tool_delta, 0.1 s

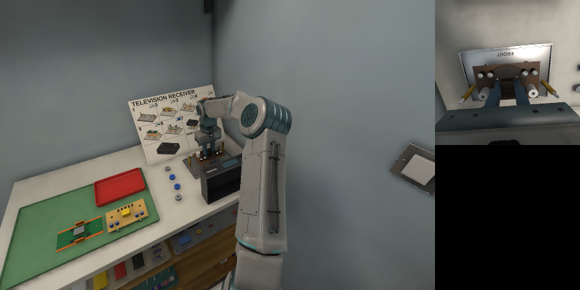R -40 575 697, 0 100 0, -84 0 -54, 25. Base. Camera 1484, 0 61 79, 100 0 0

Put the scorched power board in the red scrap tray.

R500500473500500500494 B500500500
